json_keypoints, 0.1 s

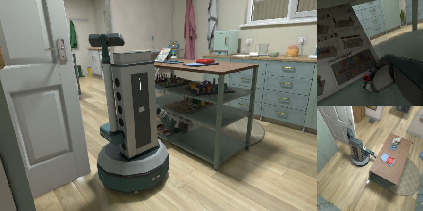R 189 -754 84, 64 -58 -50, -67 -74 0, 10, tips 15 28 125, 15 63 126, 6 44 74. Base. Camera -1261 772 1050, 73 -61 -30, -65 -76 -4
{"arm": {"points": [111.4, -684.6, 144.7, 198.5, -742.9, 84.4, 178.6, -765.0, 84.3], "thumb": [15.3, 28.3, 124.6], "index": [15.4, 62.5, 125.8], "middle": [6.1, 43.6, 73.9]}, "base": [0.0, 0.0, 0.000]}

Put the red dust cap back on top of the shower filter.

{"arm": {"points": [111.2, -684.8, 147.5, 195.2, -746.5, 87.3, 181.9, -761.4, 87.2], "thumb": [15.3, 36.7, 122.0], "index": [16.4, 54.5, 123.9], "middle": [6.1, 43.6, 71.0]}}
